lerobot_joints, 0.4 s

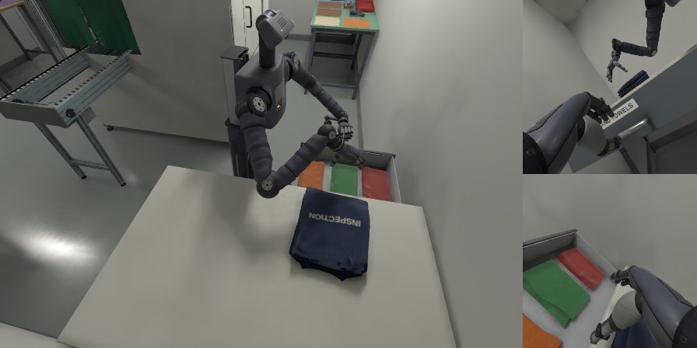R joints 44 46 -41 126 44 -83 37, 502 -161 945, 9 3 -100, 94 34 9, 96, tips 15 -13 123, 21 105 124, 4 106 126, -13 107 122, -28 103 103. L joints 17 50 -45 69 -16 70 55, 451 221 760, 22 -80 -56, -15 54 -83, 36, tips 15 -21 124, 21 -72 125, 4 -73 125, -12 -73 122, -28 -75 109. Torso joints 660. Base. Camera 463 -1023 1767, -26 60 -75, 92 39 -1
{"right_j1.pos": 43.6, "right_j2.pos": 46.5, "right_j3.pos": -40.9, "right_j4.pos": 126.3, "right_j5.pos": 43.8, "right_j6.pos": -82.9, "right_j7.pos": 37.0, "right_grip.pos": 100, "right_thumb_x.pos": 14.8, "right_thumb_y.pos": -12.7, "right_thumb_z.pos": 122.8, "right_index_x.pos": 21.2, "right_index_y.pos": 105.5, "right_index_z.pos": 124.3, "right_middle_x.pos": 4.0, "right_middle_y.pos": 106.1, "right_middle_z.pos": 125.7, "right_ring_x.pos": -12.7, "right_ring_y.pos": 106.9, "right_ring_z.pos": 121.7, "right_little_x.pos": -27.6, "right_little_y.pos": 103.2, "right_little_z.pos": 102.8, "left_j1.pos": 16.8, "left_j2.pos": 49.8, "left_j3.pos": -45.4, "left_j4.pos": 69.2, "left_j5.pos": -15.8, "left_j6.pos": 69.6, "left_j7.pos": 55.0, "left_grip.pos": 38, "left_thumb_x.pos": 14.9, "left_thumb_y.pos": -21.2, "left_thumb_z.pos": 124.4, "left_index_x.pos": 21.0, "left_index_y.pos": -72.4, "left_index_z.pos": 124.9, "left_middle_x.pos": 3.9, "left_middle_y.pos": -72.9, "left_middle_z.pos": 125.4, "left_ring_x.pos": -12.4, "left_ring_y.pos": -73.1, "left_ring_z.pos": 121.6, "left_little_x.pos": -27.9, "left_little_y.pos": -75.2, "left_little_z.pos": 109.0, "t1.pos": 660.4, "forward.pos": 0.0, "left.pos": 0.0, "turn_left.pos": 0.0}

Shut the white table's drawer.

{"right_j1.pos": 43.5, "right_j2.pos": 46.5, "right_j3.pos": -40.9, "right_j4.pos": 126.3, "right_j5.pos": 43.7, "right_j6.pos": -82.8, "right_j7.pos": 36.9, "right_grip.pos": 100, "right_thumb_x.pos": 14.8, "right_thumb_y.pos": -12.7, "right_thumb_z.pos": 123.0, "right_index_x.pos": 21.1, "right_index_y.pos": 105.2, "right_index_z.pos": 124.6, "right_middle_x.pos": 4.1, "right_middle_y.pos": 106.3, "right_middle_z.pos": 125.7, "right_ring_x.pos": -12.6, "right_ring_y.pos": 107.3, "right_ring_z.pos": 121.8, "right_little_x.pos": -27.9, "right_little_y.pos": 104.8, "right_little_z.pos": 101.8, "left_j1.pos": 18.1, "left_j2.pos": 46.5, "left_j3.pos": -46.7, "left_j4.pos": 66.9, "left_j5.pos": -17.1, "left_j6.pos": 68.8, "left_j7.pos": 54.6, "left_grip.pos": 38, "left_thumb_x.pos": 15.1, "left_thumb_y.pos": -20.6, "left_thumb_z.pos": 124.0, "left_index_x.pos": 21.0, "left_index_y.pos": -72.3, "left_index_z.pos": 124.9, "left_middle_x.pos": 4.0, "left_middle_y.pos": -73.3, "left_middle_z.pos": 125.5, "left_ring_x.pos": -12.7, "left_ring_y.pos": -72.2, "left_ring_z.pos": 121.9, "left_little_x.pos": -27.8, "left_little_y.pos": -75.2, "left_little_z.pos": 109.0, "t1.pos": 660.4, "forward.pos": 0.1, "left.pos": 0.0, "turn_left.pos": 0.0}
